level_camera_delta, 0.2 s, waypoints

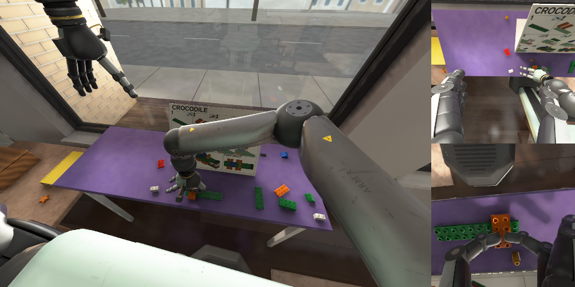R -99 590 269, 0 100 0, -99 0 16, 3, tips 0 -12 129, 23 100 131, 0 9 130, -23 102 129. L -309 201 397, 0 100 0, 98 0 -21, 126, tips 0 76 145, 23 -74 147, 0 -74 147, -23 -74 147. Base. Camera 611, 0 73 68, 100 0 0

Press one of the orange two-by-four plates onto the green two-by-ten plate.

R501506501500500500499t500501500i500503497m500501500r500500501 L500500500500500500500 B500500500
